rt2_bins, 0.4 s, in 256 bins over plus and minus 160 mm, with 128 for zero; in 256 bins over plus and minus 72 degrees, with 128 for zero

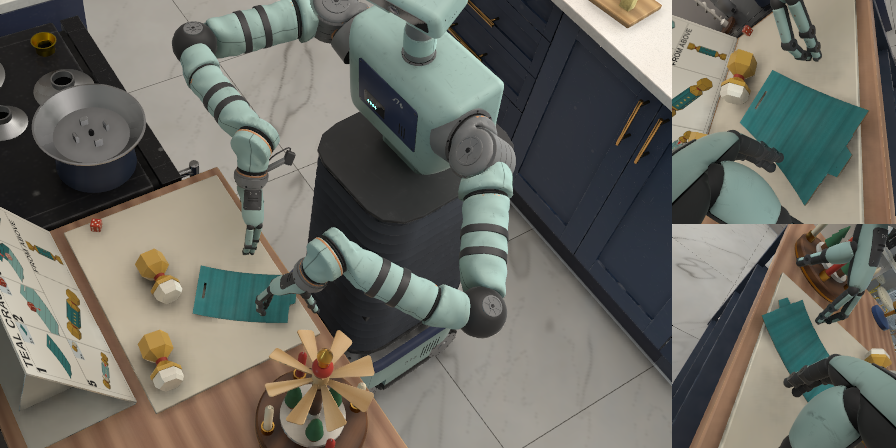R 460 20 51, 0 -23 -97, 51 84 -20, 81, tips 13 -10 103, 18 89 104, 3 90 105. L 500 220 52, -6 23 -97, -69 70 20, 81, tips 19 7 104, 18 -90 104, 3 -91 105. Base. Camera 1045 838 1433, -43 -42 -80, -79 60 11

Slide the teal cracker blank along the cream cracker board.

0 128 128 128 128 128 128 0 128 128 128 128 128 128 128 128 128 128 128 128 128 128 128 179 134 67 95 130 113 116 128 107 117 128 128 128
